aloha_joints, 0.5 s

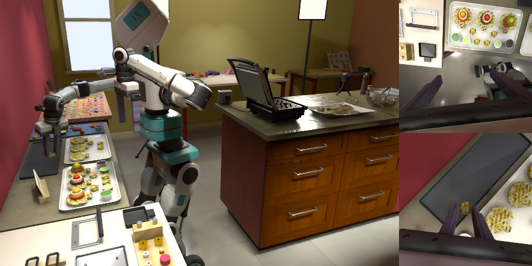R joints 87 0 -86 58 -109 102 -54, 564 -50 79, 11 -29 -95, -94 -34 -1, 33. L joints 127 72 -91 115 -63 115 -131, 330 340 277, 0 0 -100, 0 -100 0, 128. Torso joints 365. Base. Camera 749 1414 648, -54 -77 -34, -82 57 0
[2.218, 1.257, -1.586, 2.008, -1.103, 2.015, -2.284, 1.00, 1.526, -0.004, -1.505, 1.010, -1.898, 1.786, -0.942, 0.26, 0.365, 0.000, 0.000, 0.000]

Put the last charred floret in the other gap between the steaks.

[2.224, 1.255, -1.591, 2.007, -1.102, 2.014, -2.284, 1.00, 1.640, 0.074, -1.702, 1.110, -1.490, 1.795, -0.111, 0.25, 0.365, 0.000, 0.000, 0.000]
